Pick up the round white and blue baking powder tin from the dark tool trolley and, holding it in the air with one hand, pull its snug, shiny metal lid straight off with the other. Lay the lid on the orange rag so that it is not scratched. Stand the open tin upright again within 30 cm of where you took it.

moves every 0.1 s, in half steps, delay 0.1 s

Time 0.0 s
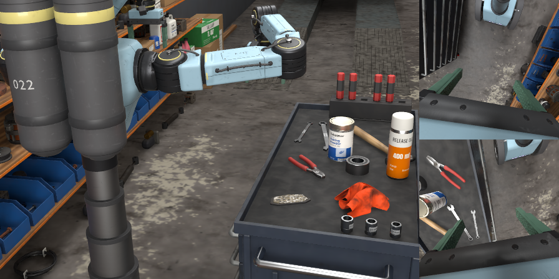C523 R540642705500600500403500524110e551602632 L441618746499600500403500524110e370575729

hold
R508500497500504500500
R523502490500510500500
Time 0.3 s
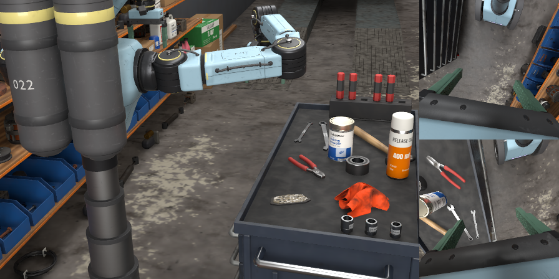C523 R540642705500600500403500525110e551602632 L441618746499600500403500524110e370575729

R542504480500522500500
R564504471500534500500
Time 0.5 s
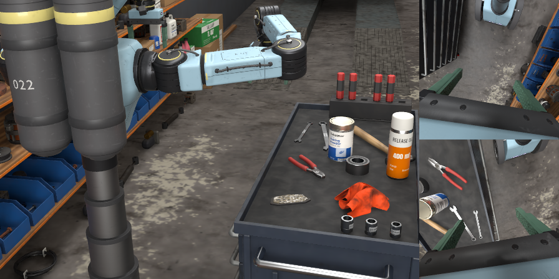C523 R543642704500600500405500530110e551602631 L441618746500600500403500524110e370575729

R576506466500544500500
R585506463500552500500
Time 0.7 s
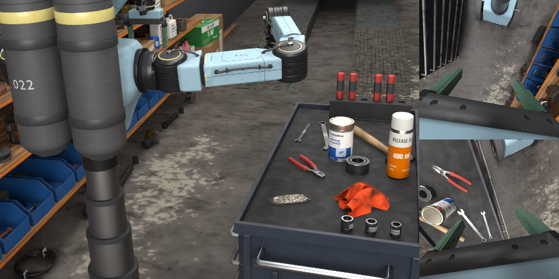C523 R551642700500600500410500544110e551603628 L441618746500600500403500524110e370575729

R585506461500558500500
R583506463498560500500
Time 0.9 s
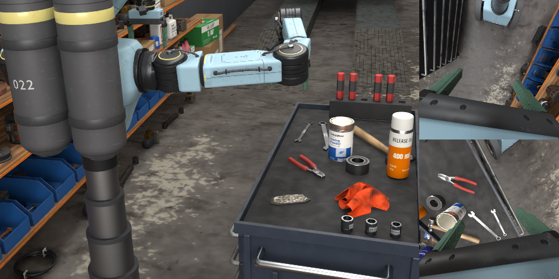C523 R558643697499600501418499557110e551604624 L441618746500600500403500524110e370575729

R583508463498560498500
R580510464500558498500
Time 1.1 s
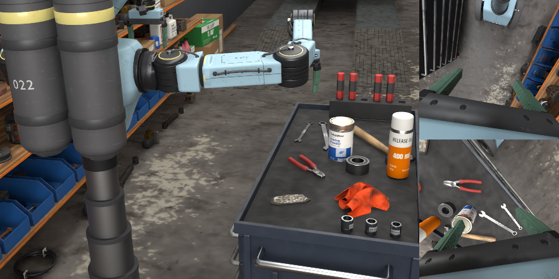C523 R568643693499600500433499575110e551605622 L441618746500600500403500524110e370575729

R583514463500558498500
R583520463500558500500
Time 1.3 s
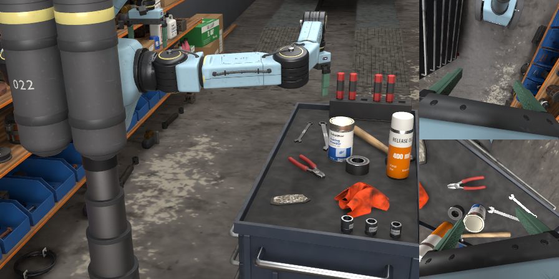C523 R579645688500600500457500590110e551605620 L441618746500600500403500524110e370575729

R578530466500552500500
R572538470500544498500
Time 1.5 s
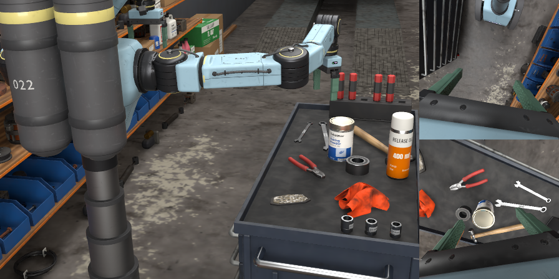C523 R588648684499600500478499598110e551605620 L441618746500600500403500524110e370575729

R555536476498532498500
R536528484500516498500
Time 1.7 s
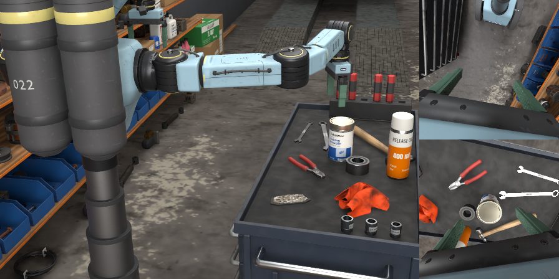C523 R596652681499600500494500600110e551606621 L441618746500600500403500524110e370575729

R519518492500506498500
hold
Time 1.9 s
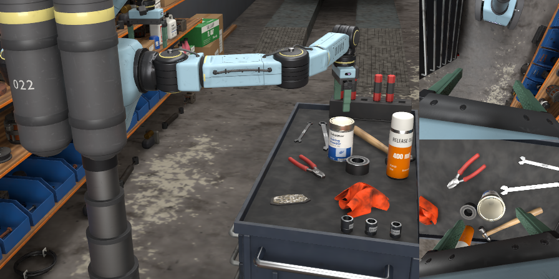C523 R599655679500600500498500600110e551606622 L441618746500600500403500524110e370575729

hold
R500502502
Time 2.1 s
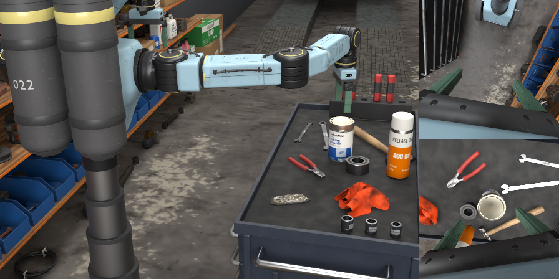C523 R599655679500600500499500600110e551606622 L441618746500600500403500524110e370575729

R502512502
R502526504
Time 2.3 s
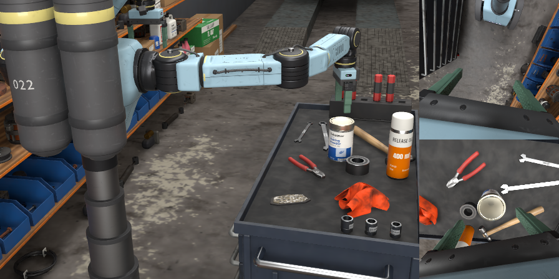C523 R599656679500600500499500600110e551606622 L441618746500600500403500524110e370575729

R501542506
R501554508500498500500
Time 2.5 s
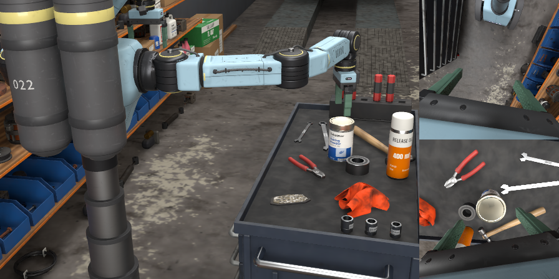C523 R600659680500600500498500600110e551607623 L441618746500600500403500524110e370575729

R501552506
R500546502
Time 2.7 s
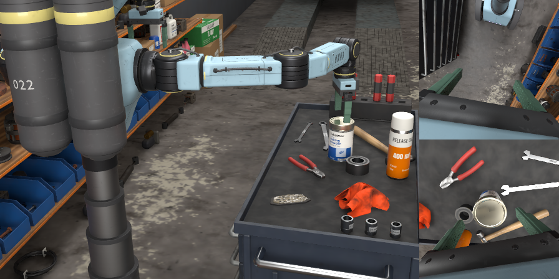C523 R600666681500600500498500600110e551608623 L441618746500600500403500524110e370575729

R500534500
R500524500
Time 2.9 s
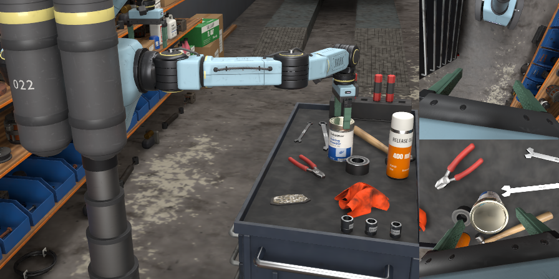C523 R600670681500600500498500600110e551609624 L441618746500600500403500524110e370575729

R500514500
hold
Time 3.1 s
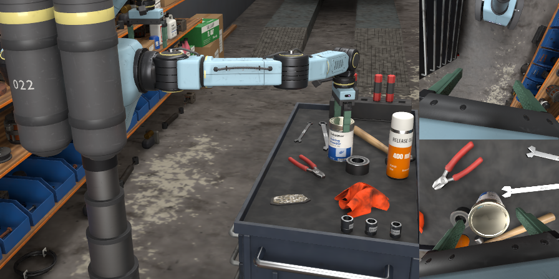C523 R600672681500600500498500600110e551609624 L441618746500600500403500524110e370575729

hold
hold
hold
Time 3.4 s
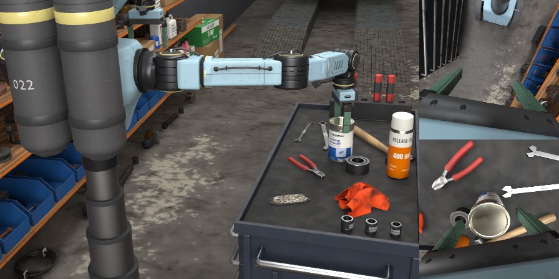C523 R600673681500600500498500600110e551609624 L441618746500600500403500524110e370575729

R500500500500500500460
R500500500500500500460
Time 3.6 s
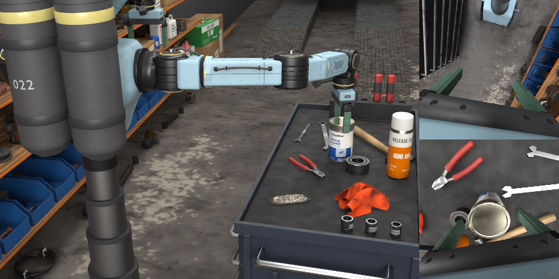C523 R600673681500600500498500600109e551609624 L441618746499600500403500524110e370575729

R500500500500500500460
R500500500500500500460
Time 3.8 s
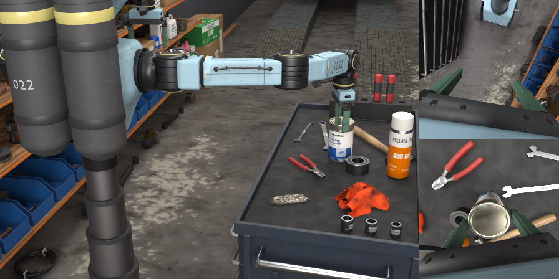C523 R600673681500600500498500600085e551609624 L441618746499600500403500524110e370575729

R500500500500500500490
R500500500500500500490
R500500500500500500490
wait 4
R500490500 L511508487499494494500
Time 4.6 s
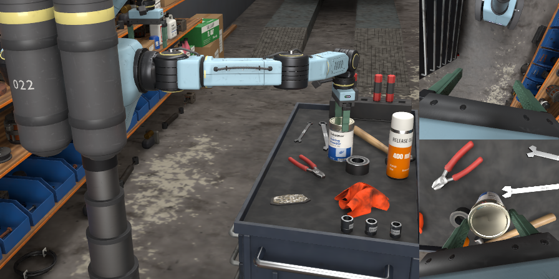C523 R600673681500600500498500600085e551609624 L441618746499600500403500524110e370575729

R500480500 L523518474495484487500
R498468500 L537528458490474479500
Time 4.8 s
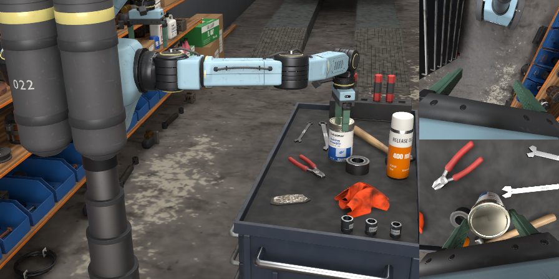C523 R600672681500600500498500600085e551609624 L442619745501600499402502522110e369575730

R494456501 L548536445485464470500
R483444504 L553538439480458466500
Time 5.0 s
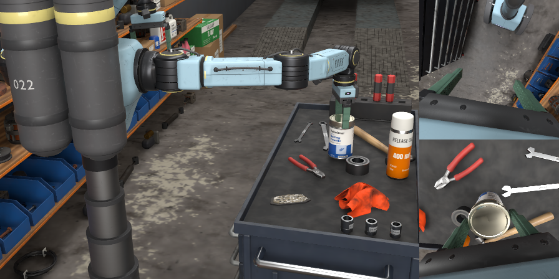C523 R600669681500600500498500600085e551609624 L446622741509600497401509512110e368577731

R469440505 L555536442476454465500e476530514
R447446506 L552534443472454465500
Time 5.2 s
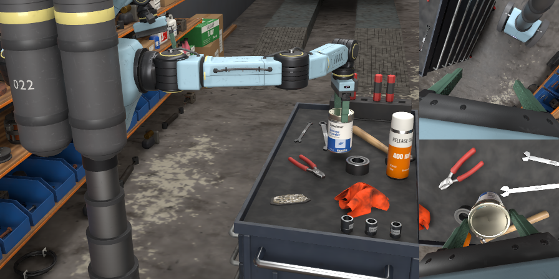C523 R598663681500600500498500600085e551608623 L452627734522597492403522495110e366581732

R429460506 L550534445469456466500
R417476509 L550532447465458466500
